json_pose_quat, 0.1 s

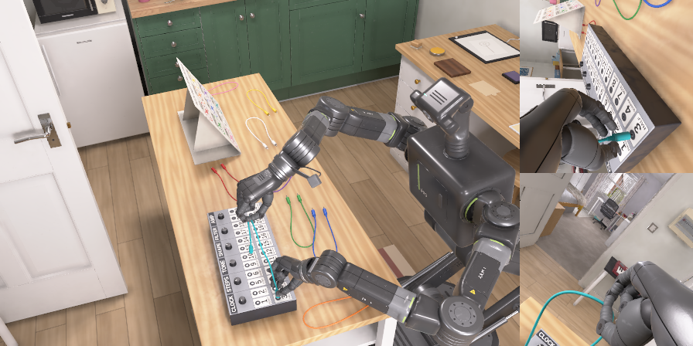R 690 59 340, 33 6 -94, 93 16 34, 0, tips 18 41 106, 20 49 106, 7 45 63, -10 43 56, -22 42 51. L 636 95 97, 60 -5 -80, 8 100 0, 13, tips 15 -33 125, 24 -61 125, 6 -61 125, -10 -40 66, -21 -39 60. Base. Camera 887 928 1213, -20 -75 -63, -95 31 -6
{"right": {"position": [0.690, 0.059, 0.340], "rotation": [0.109, 0.635, 0.754, 0.131], "gripper": 0.000, "thumb": [0.018, 0.041, 0.106], "index": [0.020, 0.049, 0.106], "middle": [0.007, 0.045, 0.063], "ring": [-0.010, 0.043, 0.056], "little": [-0.022, 0.042, 0.051]}, "left": {"position": [0.636, 0.095, 0.097], "rotation": [0.318, 0.039, 0.947, -0.013], "gripper": 0.013, "thumb": [0.015, -0.033, 0.125], "index": [0.024, -0.061, 0.125], "middle": [0.006, -0.061, 0.125], "ring": [-0.010, -0.040, 0.066], "little": [-0.021, -0.039, 0.060]}, "base": [0.000, 0.000, 0.000]}

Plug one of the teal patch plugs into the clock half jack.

{"right": {"thumb": [0.021, 0.061, 0.091], "index": [0.024, 0.032, 0.093], "ring": [-0.011, 0.043, 0.056], "little": [-0.021, 0.041, 0.051]}, "left": {"gripper": 0.004, "thumb": [0.015, -0.038, 0.125], "index": [0.024, -0.057, 0.125], "middle": [0.006, -0.057, 0.125], "ring": [-0.010, -0.040, 0.065], "little": [-0.022, -0.039, 0.060]}}
